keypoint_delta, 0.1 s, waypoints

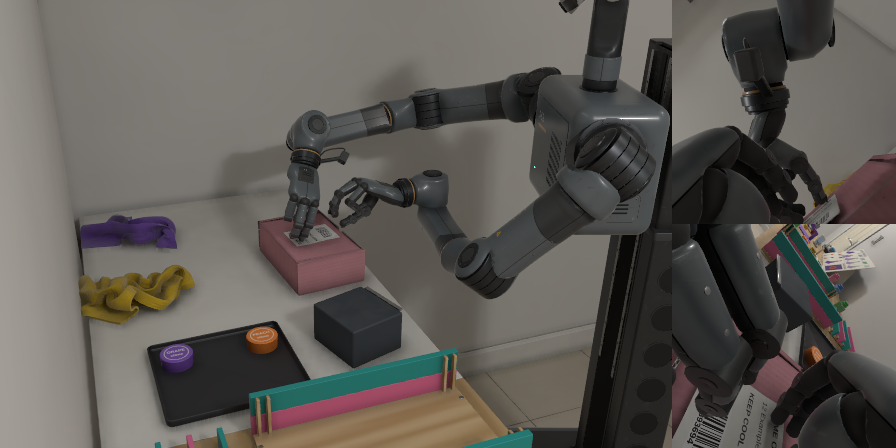R -83 644 1399, -30 95 -6, 13 -2 -99, 25, tips 16 26 123, 25 67 125, 6 67 125, -13 40 67. L 7 632 1444, -72 61 -33, 59 79 17, 20, tips 17 -28 124, 25 -65 124, 6 -65 124, -13 -40 67. Base. Camera 736, 0 41 91, 100 0 0

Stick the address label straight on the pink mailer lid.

R499495499502500506502500498t501501500i501507501m500500500r500500499 L519489490499498500505506500t500500500i500500500m500500500r500500500 B500500501
